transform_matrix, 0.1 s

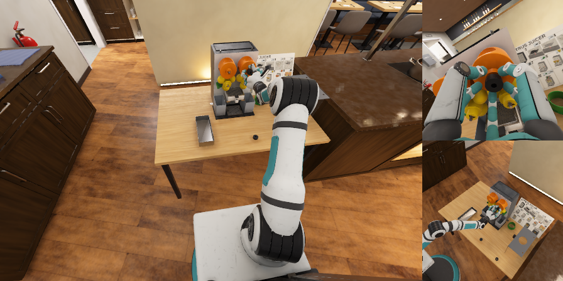R 895 -196 328, 100 1 0, 0 -13 -99, 44, tips 0 -30 146, 28 -9 147, 17 24 147, -18 24 146, -28 -9 146. Base. Head -9 52. Camera 18 174 823, 61 -9 -78, -15 -99 0
matrix: 0.011 -0.001 1.000 0.895 -0.991 -0.132 0.010 -0.196 0.132 -0.991 -0.003 0.328; gripper: 0.044; thumb: 0.000 -0.030 0.146; index: 0.028 -0.009 0.147; middle: 0.017 0.024 0.147; ring: -0.018 0.024 0.146; little: -0.028 -0.009 0.146
base: 0.000 0.000 0.000
head: -0.150 0.900

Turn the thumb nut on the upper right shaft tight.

matrix: 0.010 0.002 1.000 0.895 -0.987 -0.161 0.010 -0.196 0.161 -0.987 0.000 0.327; gripper: 0.043; middle: 0.017 0.023 0.146; ring: -0.017 0.024 0.147; little: -0.028 -0.009 0.147
